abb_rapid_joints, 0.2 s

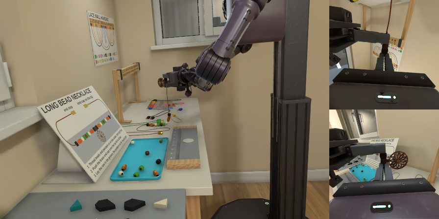R joints -28 49 -15 107 -2 32 -150, 431 -175 216, 71 71 1, 71 -71 -1, 4. L joints 35 21 -98 100 45 -16 34, 433 -169 267, 71 -71 -3, 71 71 -3, 3. Torso joints 835. Base. Camera 305 1141 417, 11 -96 -24, -99 -9 -8
T_ROB_R: MoveAbsJ [-28.2,49.1,-15.4,107.0,-2.2,32.2,-149.5], vmax, fine, tool0;
T_ROB_R: g_MoveTo 3.7;
T_ROB_L: MoveAbsJ [35.0,20.8,-98.2,100.4,44.5,-15.8,33.8], vmax, fine, tool0;
T_ROB_L: g_MoveTo 3.4;
Set_torso [835.3];
Set_base [0.0,0.0,0.0];

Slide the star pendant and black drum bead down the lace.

T_ROB_R: g_MoveTo 22.7;
T_ROB_L: g_MoveTo 0.0;
Set_base [-0.1,0.2,0.0];
